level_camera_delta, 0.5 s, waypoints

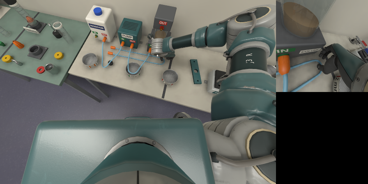R 189 617 456, 2 100 5, 86 -4 50, 26, tips 15 27 124, 24 68 126, 6 67 125, -9 40 64, -21 39 58. Base. Camera 642, 0 95 31, 100 0 0

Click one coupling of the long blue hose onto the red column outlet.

R501506500500500500501t500500500i500500499m500500500r500500501l500500502 B500500500
